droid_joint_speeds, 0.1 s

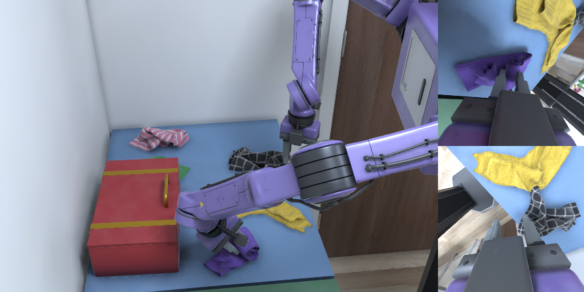R joints 121 18 36 125 -73 -46 28, 354 -106 119, 0 -1 -100, 96 -28 0, 48. L joints 86 22 47 61 -11 -76 -14, 496 141 39, -41 -38 -83, -61 -57 55, 24. Torso joints 825. Base. Camera 435 950 890, 10 -82 -57, -99 -11 -2

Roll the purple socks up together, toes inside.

[-0.02, -0.01, 0.00, -0.01, -0.01, 0.00, 0.01, 0.49, 0.27, 0.00, -0.18, 0.39, -0.59, 0.49, 0.31, 0.57, 0.005, 0.000, 0.000, 0.00]
